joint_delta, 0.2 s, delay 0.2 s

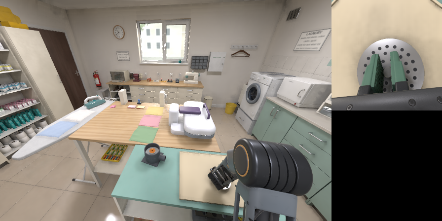R joints 6 21 139 -131 28 -22, 457 -111 54, 55 -42 -72, -61 -79 0, 15. Torso joints 531. Base. Camera 32 176 707, 87 10 -48, 11 -99 0

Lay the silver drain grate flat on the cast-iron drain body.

R410406477705434262485 B500500500
